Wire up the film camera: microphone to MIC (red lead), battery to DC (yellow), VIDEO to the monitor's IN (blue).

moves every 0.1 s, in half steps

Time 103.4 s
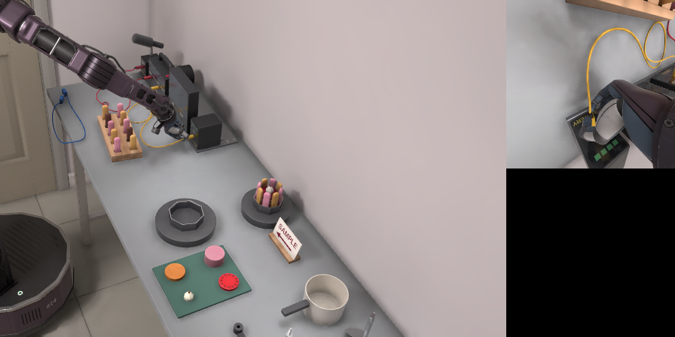C540 R479813651580560496456564563005t514523590i516545592m505536562r492534555l482533550e417726610

Rt501504500i501495499m500501500r499500500l499500500
Rt500505500l499500500
Rt500499500r500500501l500500501
Rt500502499i500499499l501500500
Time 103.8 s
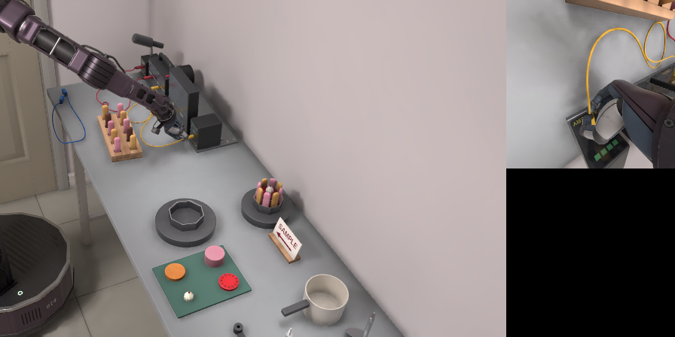C540 R479813651580560496456564563002t515525591i516542592m505537562r491534555l482533550e417726610

Rt500506498i500497498m500500499r500500499
Rt500509497i501495497m500500497r500500497l501500498
Rt500510496i501493496
R496496503m500500497l501500498
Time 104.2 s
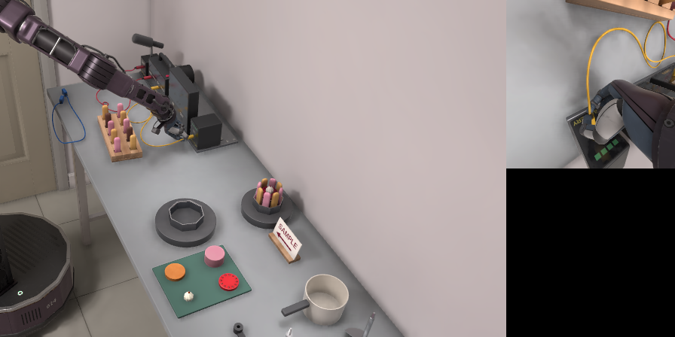C540 R479813651580560496456564563001t515526591i517542591m506537560r492534554l483533549e417725610

R497494505m500500497r500500498l500500498
R498494508t500510496r500500498
R500496509m500500497r500500498l500500498
R504498509r500500498l500500498
